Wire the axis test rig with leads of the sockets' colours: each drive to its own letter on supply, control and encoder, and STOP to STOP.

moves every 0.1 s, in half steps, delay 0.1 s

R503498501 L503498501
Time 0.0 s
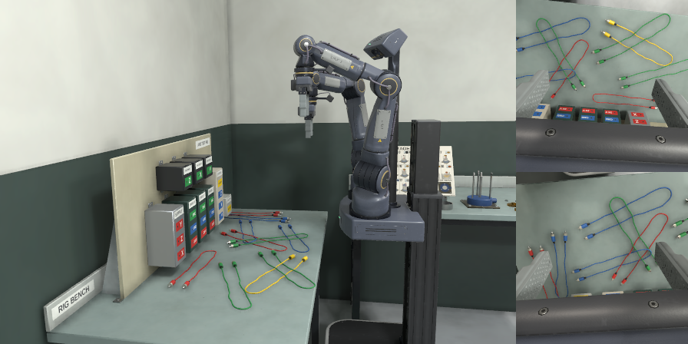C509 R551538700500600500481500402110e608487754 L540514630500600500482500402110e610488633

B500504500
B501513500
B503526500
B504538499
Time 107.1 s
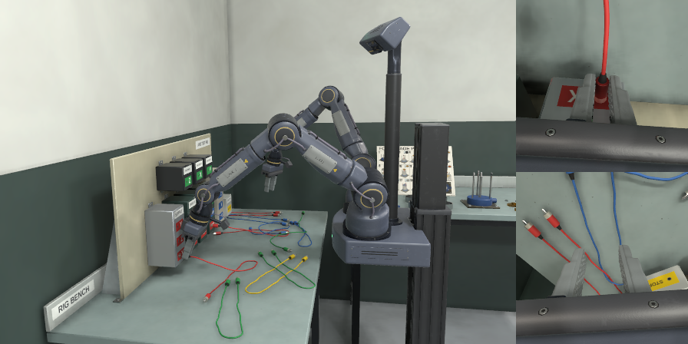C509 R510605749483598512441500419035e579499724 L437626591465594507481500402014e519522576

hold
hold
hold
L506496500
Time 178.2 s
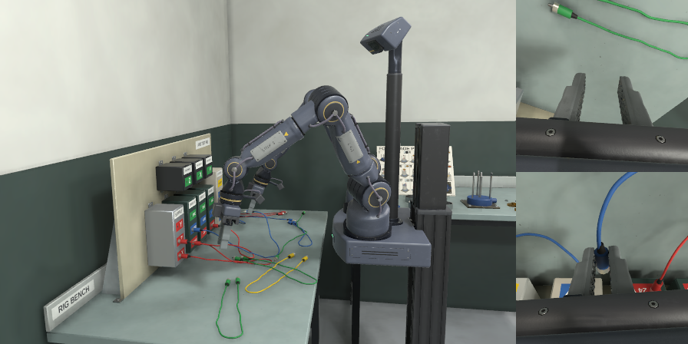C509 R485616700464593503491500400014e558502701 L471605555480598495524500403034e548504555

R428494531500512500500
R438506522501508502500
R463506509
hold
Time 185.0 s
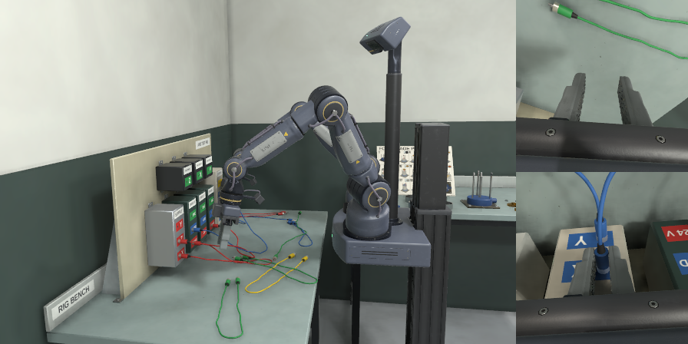C509 R460613709465593507481500402014e545514704 L471605555480598495524500403034e549504555

hold
hold
hold
hold
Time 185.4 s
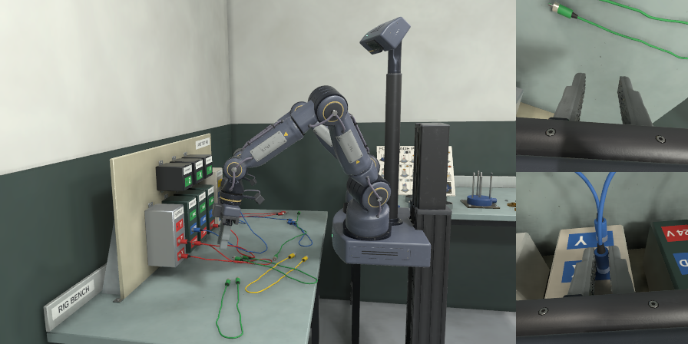C509 R460613709465593507481500402014e545514704 L471605555480598495524500403034e549504555

hold
hold
hold
hold
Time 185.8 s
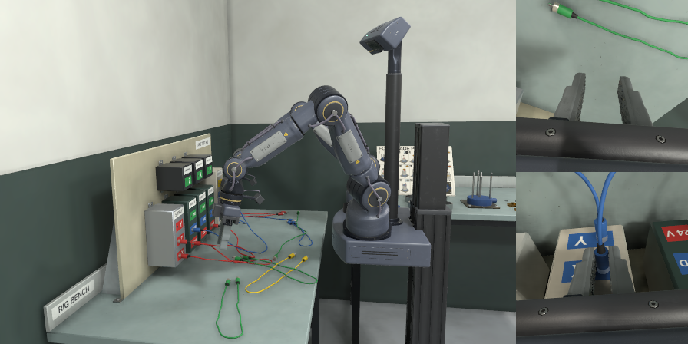C509 R460613709465593507481500402014e545514704 L471605555480598495524500403034e549504555

hold
hold
R501498502500500500520
hold
hold
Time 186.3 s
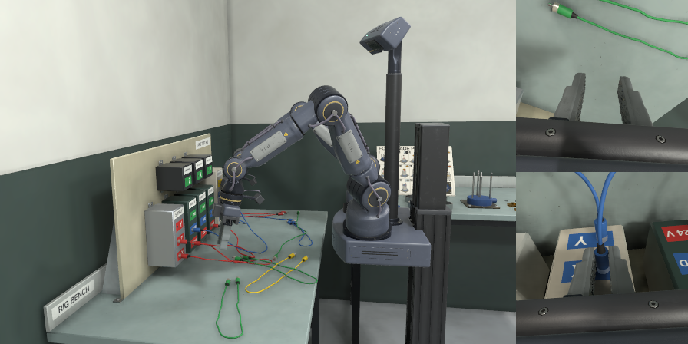C509 R460613709465594507481500402014e545514704 L471605555480598495524500403034e549504555

hold
hold
hold
R508494500
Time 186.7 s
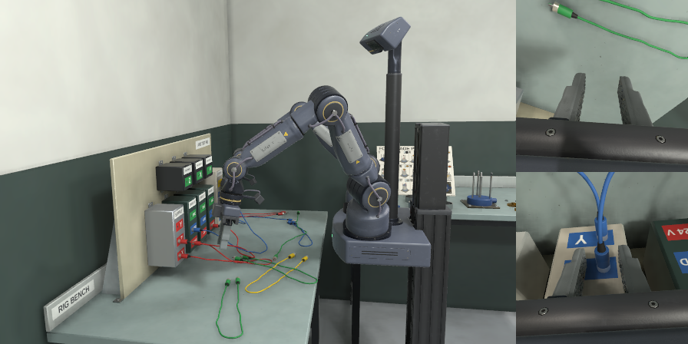C509 R459613710465593507481500402034e545514704 L471605555480598495524500403034e549504555

R526472496500506500500
R547448496500514500504
R566436509500530500500
R571442532499550498500
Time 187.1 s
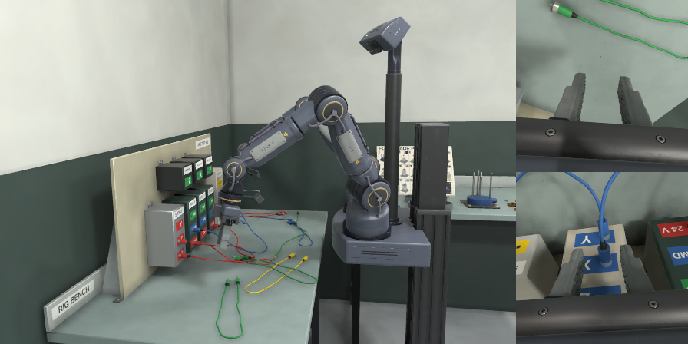C509 R468604710466593511469500405038e554505700 L471605555480598495524500403034e549504555

R552476559499566498500
R534512582500578500500
R522532590500582500500
R522534590500582500500
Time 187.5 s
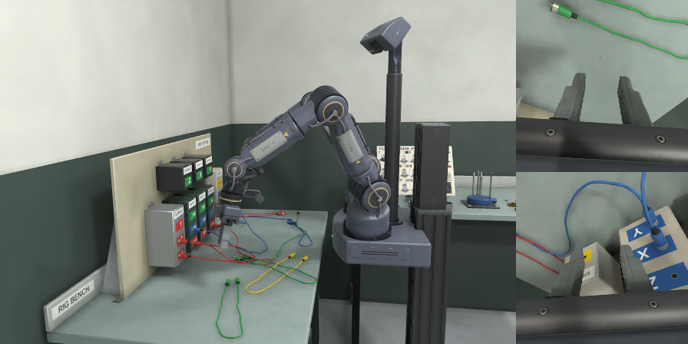C509 R476604725477594526425500434038e553505694 L471605555480598495524500403034e548504555

R532534589502582499500
R539534584502580499500
R549534583500582500500
R556534579500580500500
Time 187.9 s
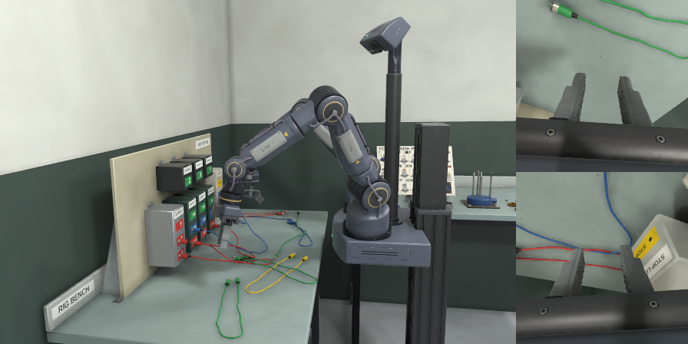C509 R484612743496594535401500490038e544513692 L471605555480598495524500403034e549504555

R564534578500580500500
R569534573500578500500
R579534572500582500500
R582534567502580499500
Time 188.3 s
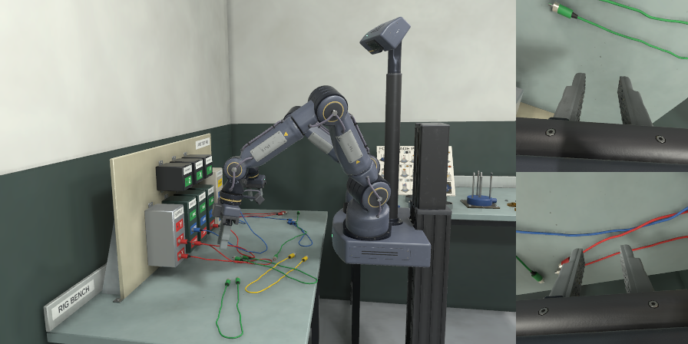C509 R497619758515594532409500542038e539520696 L471605555480598495524500403034e549504555

R582532562502576499500
R579530559500570500500
R565524549500558500500
R549518535500544500500
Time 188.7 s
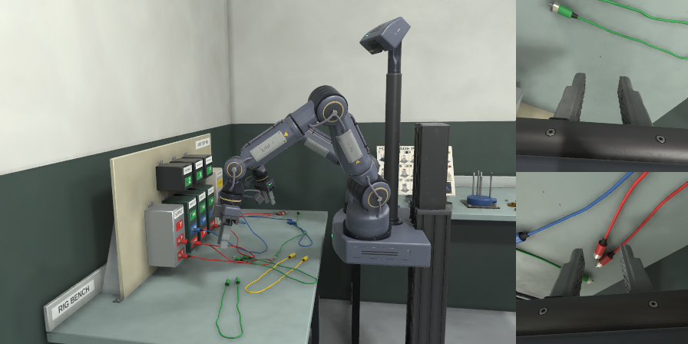C509 R515626772531593518449500586038e535528708 L471605555480598495524500403034e549504555

R524510518500524500500
hold
hold
hold
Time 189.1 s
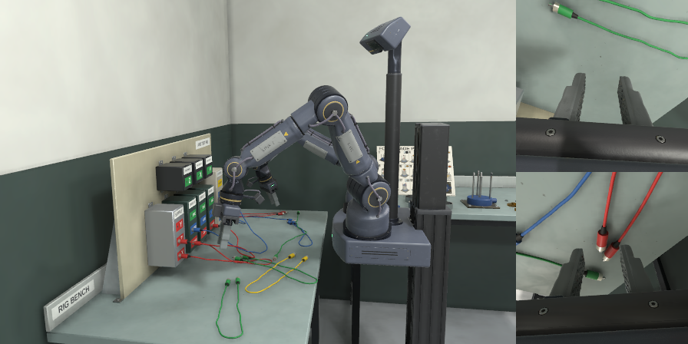C509 R518628774533593515458500591038e535530711 L471605555480598495524500403034e549504555

R502498499
hold
R502498499
hold
R502498499
hold
R502498499
hold
R504510501
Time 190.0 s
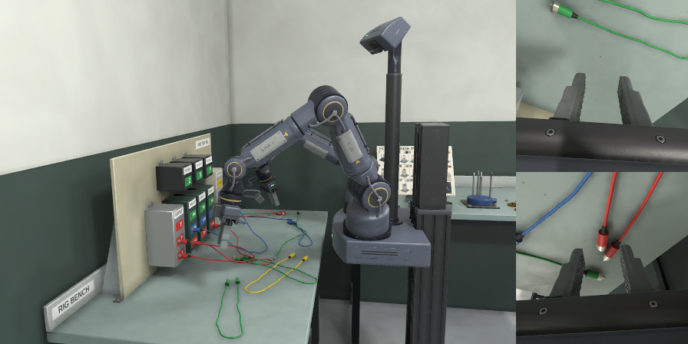C509 R518627774533593515458500591038e535530711 L471605555480598495524500403034e549504555

R512532505
R517546507501498502500
R517546507
R515540508
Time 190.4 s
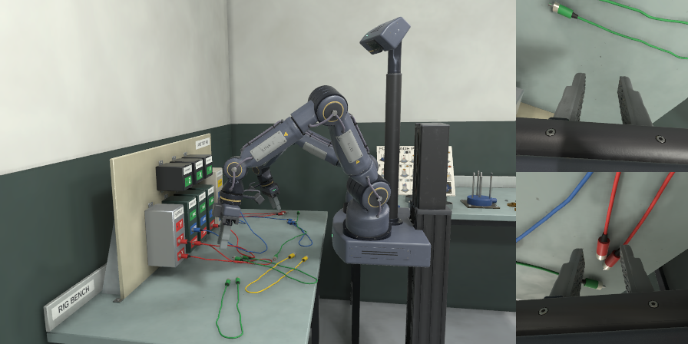C509 R520636775532593515457500590038e534534712 L471605555480598495524500403034e549504555

R513536507
R512528505
R504512501500500500500
R502500499
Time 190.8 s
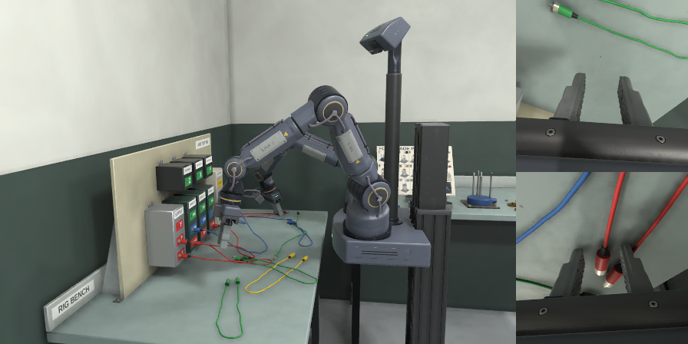C509 R522641776532593515457500590038e533537714 L471605555480598495524500403034e549504555

hold
R503498501500500500462
hold
hold
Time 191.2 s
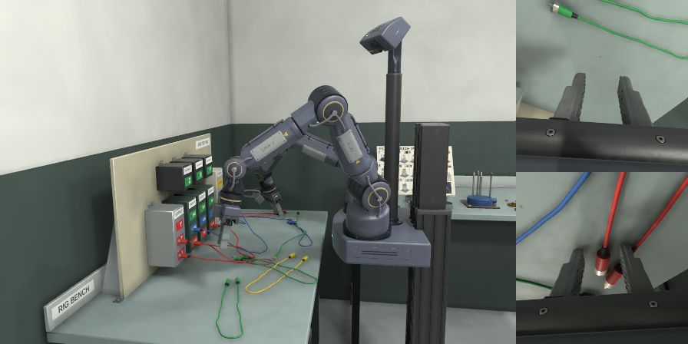C509 R522641776532593515457500590031e533537714 L471605555480598495524500403034e549504555

hold
hold
hold
hold
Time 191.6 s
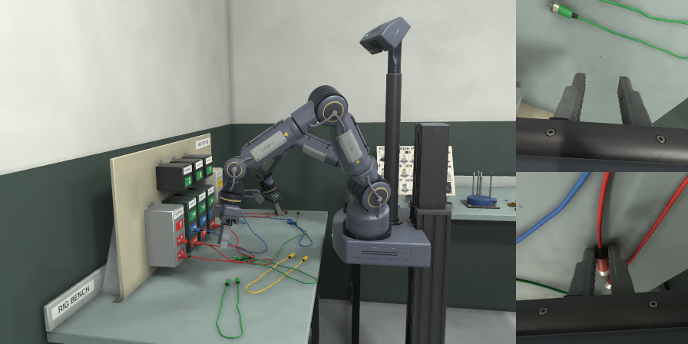C509 R522641776532593515457500590014e533537714 L471605555480598495524500403034e549504555

hold
hold
hold
hold
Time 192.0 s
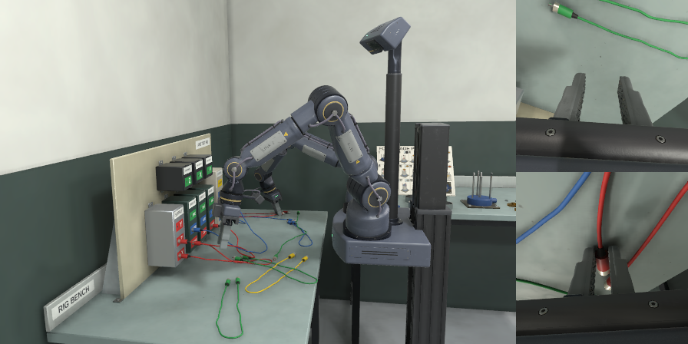C509 R522641776532593515457500590014e533537714 L471605555480598495524500403034e549504555

hold
hold
hold
hold
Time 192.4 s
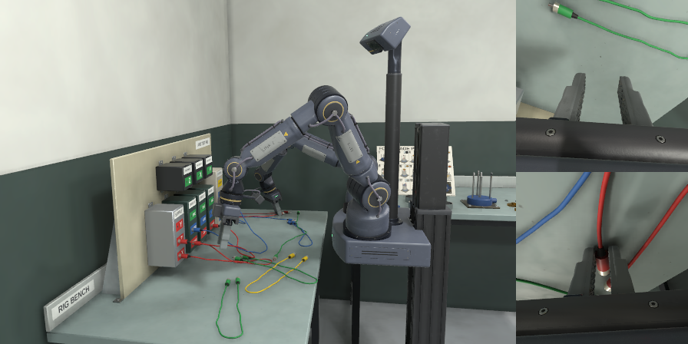C509 R522641776532593515457500590014e533537714 L471605555480598495524500403034e549504555

hold
hold
hold
hold
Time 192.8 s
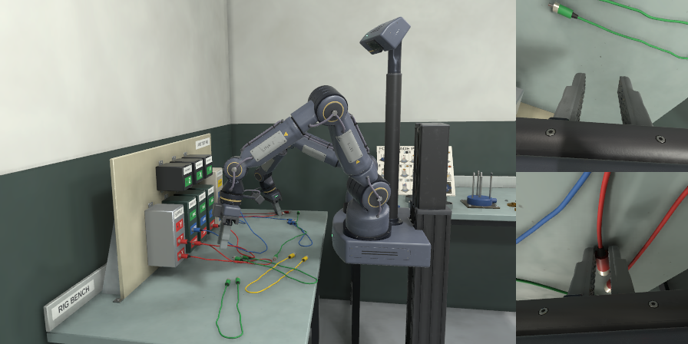C509 R522641776532593515457500590014e533537714 L471605555480598495524500403034e549504555

hold
hold
hold
hold
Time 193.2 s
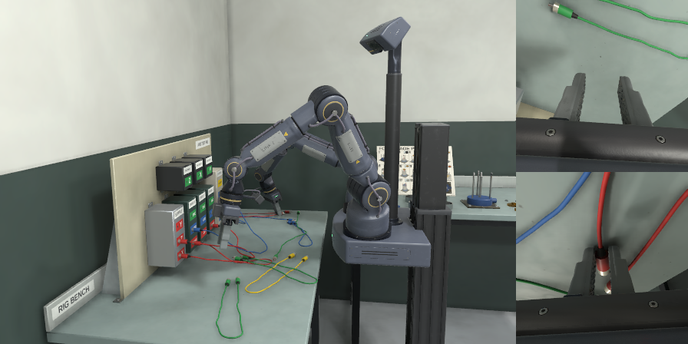C509 R522641776532593515457500590014e533537714 L471605555480598495524500403034e549504555

hold
hold
hold
hold
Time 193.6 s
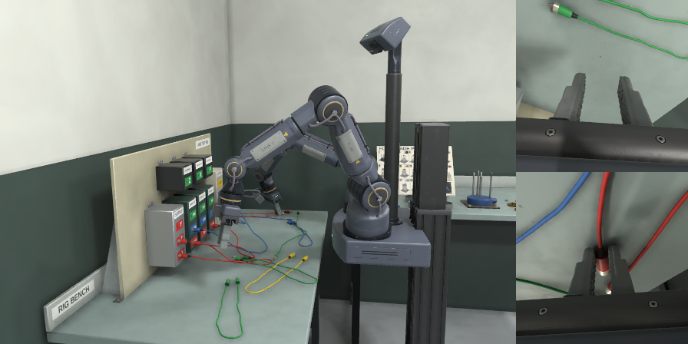C509 R522641776532593515457500590014e533537714 L471605555480598495524500403034e549504555

hold
hold
R506496498500498500500
R523474493501490502500
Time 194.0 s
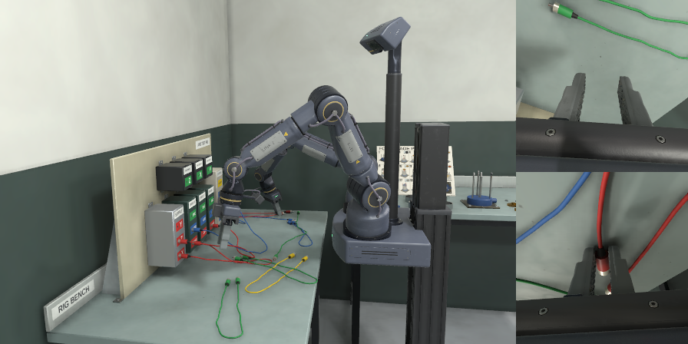C509 R522641776532593515457500590014e533537714 L471605555480598495524500403034e549504555

R541448485503480501500
R532418469503466501500
R511400455503454501500
R485394446503448501500
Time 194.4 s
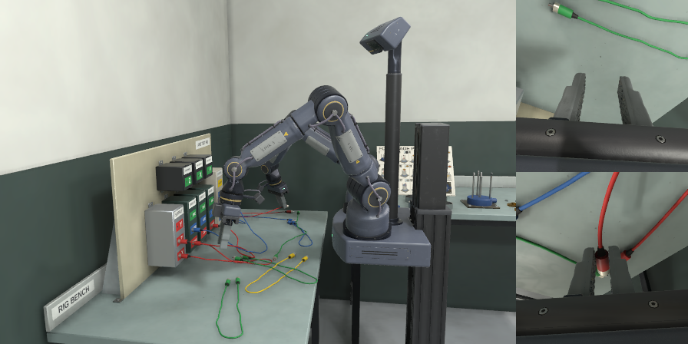C509 R528626770526594524437498577014e541519705 L471605555480598495524500403034e549504555

R468398439503446503500e569416441
R457414423503444503500e569428441
R455432409503442503500
R453456395503442503500
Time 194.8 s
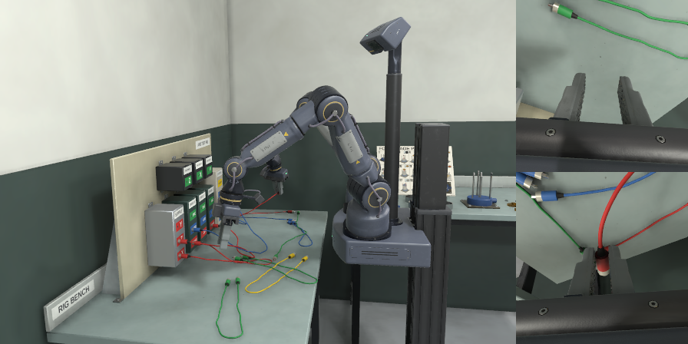C509 R519607754511593534410494544014e556502692 L471605555480598495524500403034e549504555

R453476389501444504500
R452492387499446504500
R453500383499446504500
R455504382499448504500
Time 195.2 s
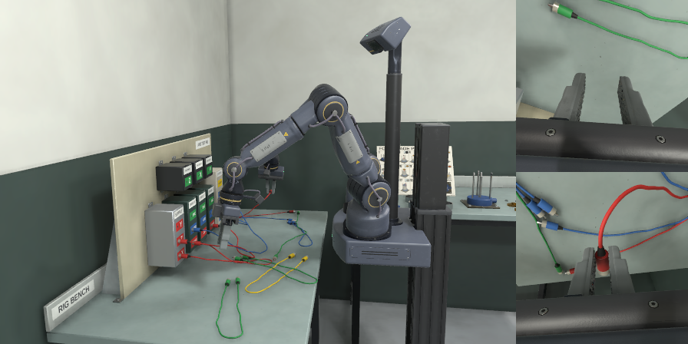C509 R510604732495593536401491509014e563498684 L471605555480598495524500403034e549504555

R455504382499448504500
R452506381497446505500
R452510381497446505500
R450514381497446505500
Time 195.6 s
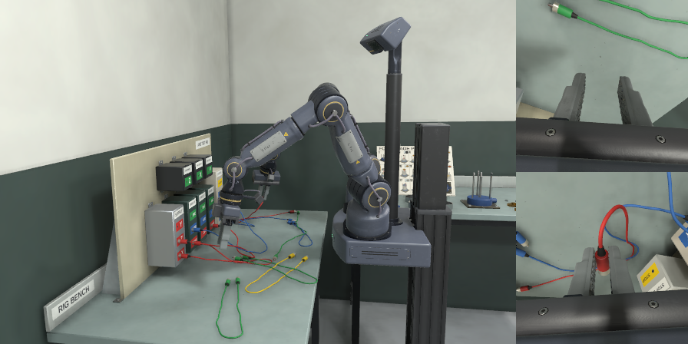C509 R499605706479593531405488470014e567497676 L471605555480598495524500403034e549504556

R450518386497448505500
R445524385495448504500
R444530388495448504500
R445534389495448504500
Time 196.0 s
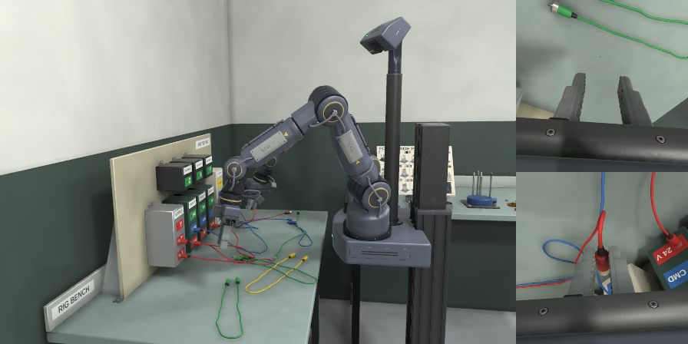C509 R488610681467592518424485436014e564499672 L471605554480598495524500403034e549504556

R443538390495446504500
R443536396495448504500
R439536400495450504500
R436534423496456501500
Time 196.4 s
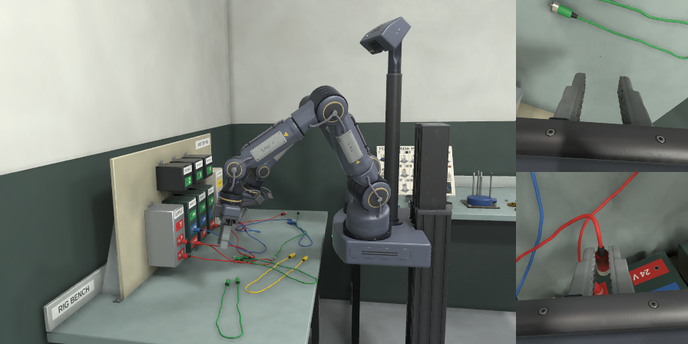C509 R473619654460592499459481411014e550510671 L471605555480598495524500403034e549504556

R433532452496464501500
R431526482496472501500
R441518499496480501500
R464510505
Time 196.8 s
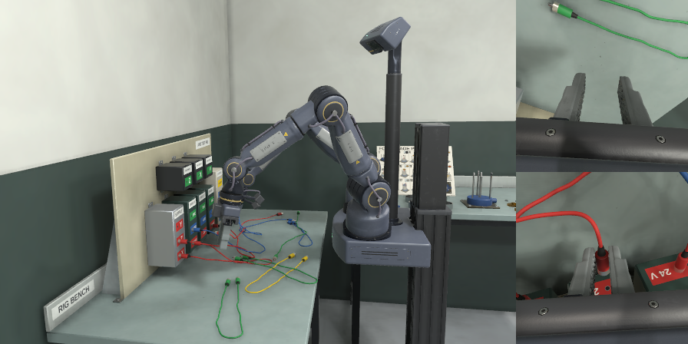C509 R459625648462592488480479404014e538522678 L471605555480598495524500403034e549504556

hold
R501498502501500502500
hold
hold
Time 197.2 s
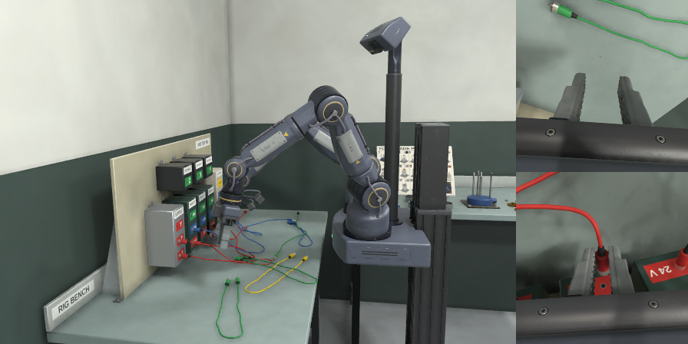C509 R457626648461591488481479404014e537523679 L471605554480598495524500403034e549504555

R503498503
hold
hold
hold
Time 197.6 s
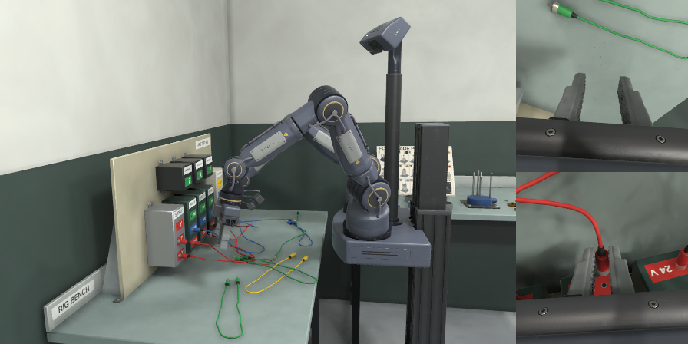C509 R457626648461591488481479404014e537523679 L471605555480598495524500403034e549504556

R487498506
R474496512
R473496513
R479496507
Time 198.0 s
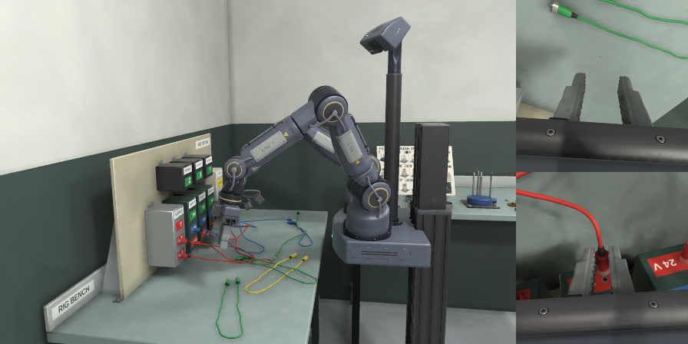C509 R453625650461591488481479404014e536525680 L471605555480598495524500403034e549504555

R483498505
R483498505
R479498507
R475498508
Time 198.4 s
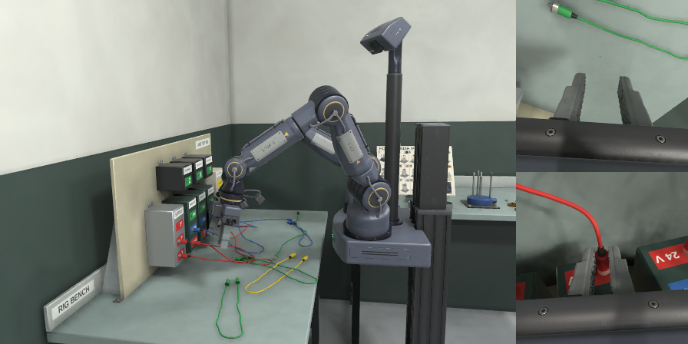C509 R450625650463592488481480404014e533528681 L471605554479598495524500403034e549504555

R475500508
R481500506
R495498504
R503496503
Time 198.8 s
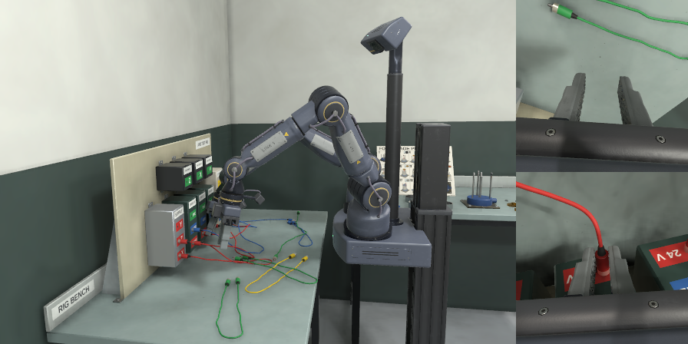C509 R449626650463592488481479404014e532530681 L471605554480598495524500403034e548504555

R505496503
hold
hold
hold
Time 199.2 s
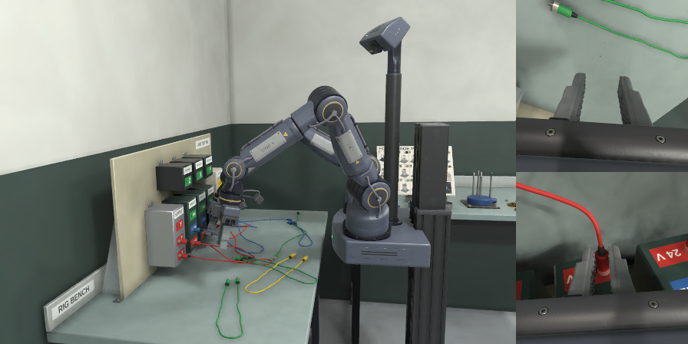C509 R449626650462592488481479404014e533528681 L471605555480598495524500403034e549504556

hold
hold
hold
hold
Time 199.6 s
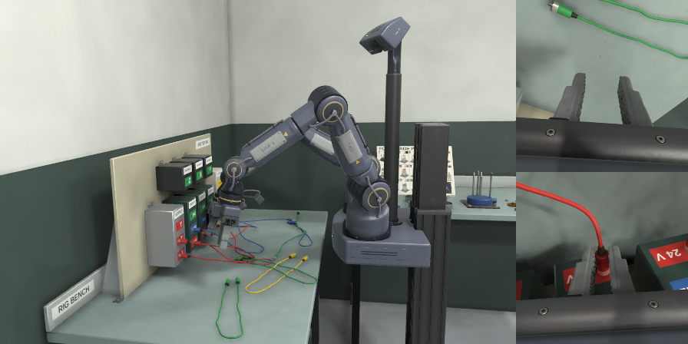C509 R449626650462591488481479404014e533528681 L471605554480598495524500403034e549504555

hold
hold
hold
hold
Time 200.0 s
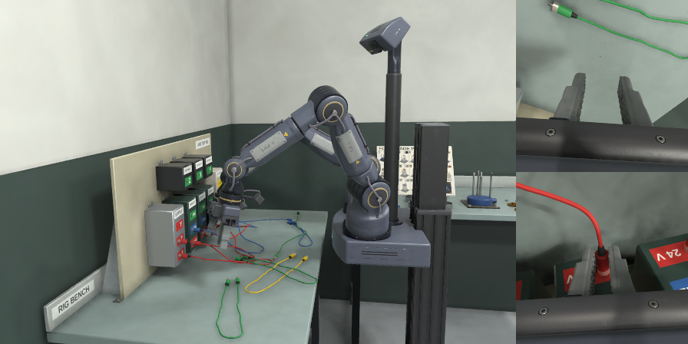C509 R449626650461591488481479404014e533528681 L471605555480598495524500403034e549503556

hold
hold
hold
hold
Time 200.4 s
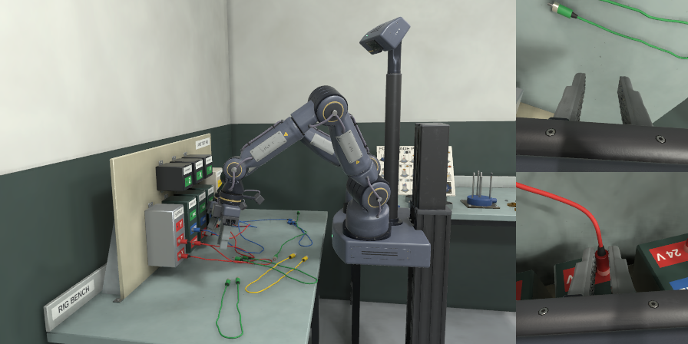C509 R449626650461591488481479404014e533528681 L471605555480598495524500403034e549503556

hold
hold
hold
hold
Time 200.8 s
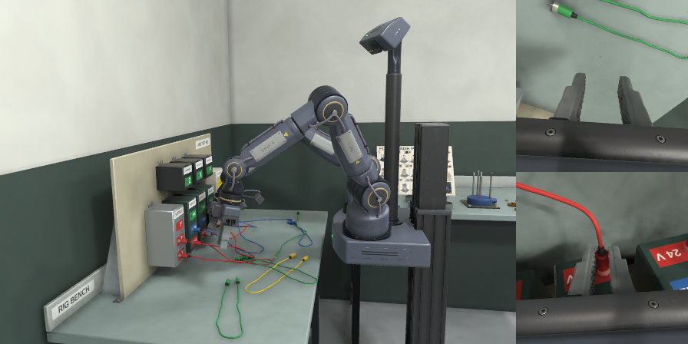C509 R449626650461591488481479404014e533528681 L471605555480598495524500403034e549504556

hold
hold
hold
hold
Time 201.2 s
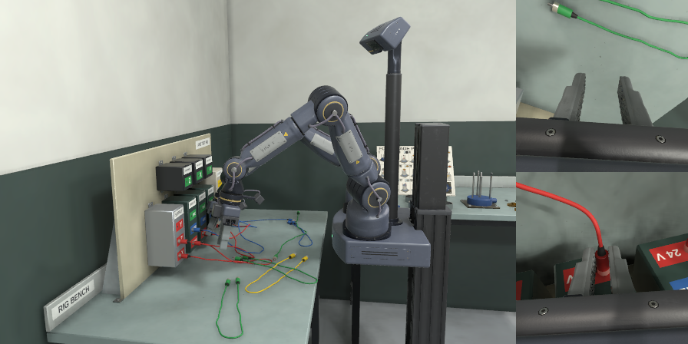C509 R449626650461591488481479404014e533528681 L471605555480598495524500403034e549504556

hold
hold
hold
hold
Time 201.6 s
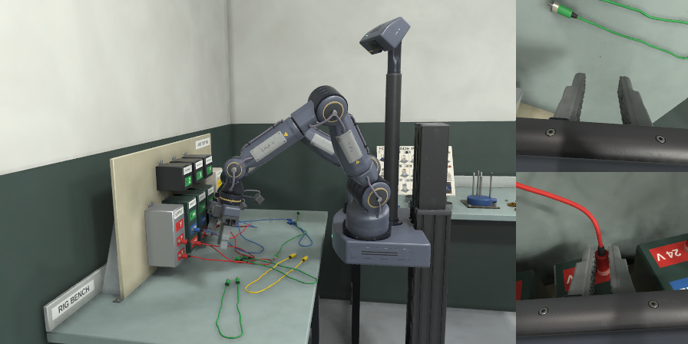C509 R449626650461591488481479404014e533528681 L471605555480598495524500403034e549504556

hold
hold
hold
hold
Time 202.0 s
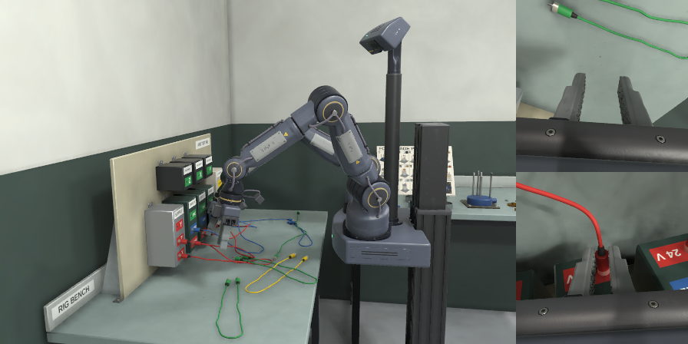C509 R449626650461591488481479404014e533528681 L471605555480598495524500403034e549504556

hold
hold
hold
hold
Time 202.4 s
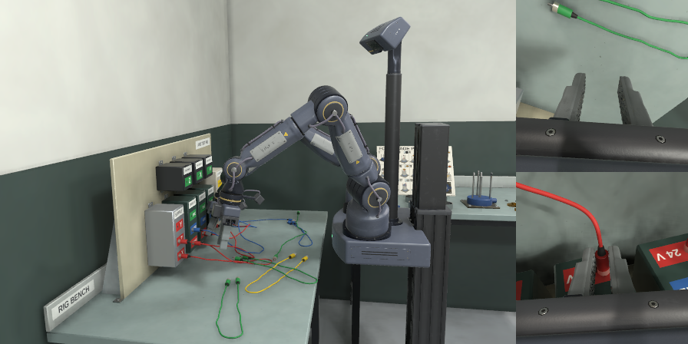C509 R449626650461591488481479404014e533528681 L471605555480598495524500403034e549504556

hold
hold
hold
hold
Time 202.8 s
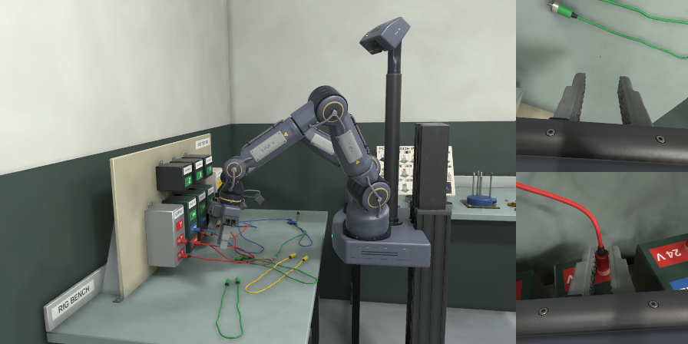C509 R449626650461591488481479404014e533528681 L471605555480598495524500403034e549504556

hold
hold
hold
hold
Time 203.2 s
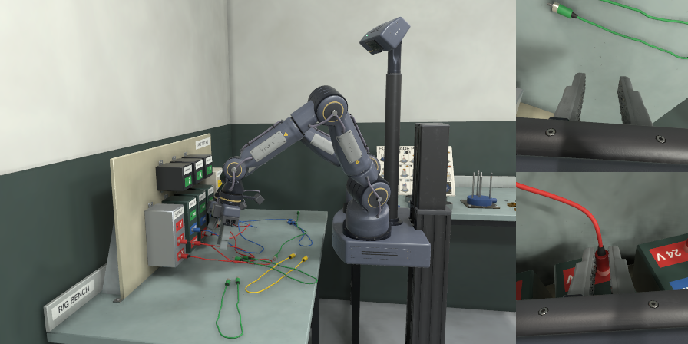C509 R449626650461591488481479404014e533528681 L471605555480598495524500403034e549504556

hold
hold
hold
hold
